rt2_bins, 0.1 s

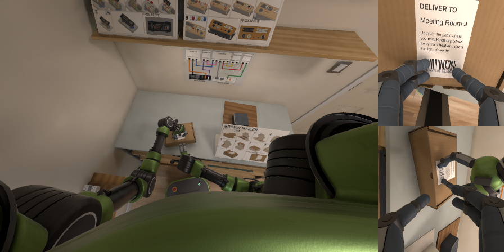R 356 -18 173, 80 1 -59, 59 1 80, 34, tips 0 -26 146, 12 24 146, -12 25 147. L 483 -12 95, 1 0 -100, -2 -100 0, 34, tips 0 26 145, 12 -25 146, -12 -25 147. Base. Camera 95 -12 986, 46 -8 -88, -18 -98 0

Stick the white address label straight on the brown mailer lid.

0 128 128 128 128 128 128 186 128 128 128 128 128 128 128 128 128 130 128 128 128 128 128 185 128 128 128 128 128 128 128 128 128 128 128 128
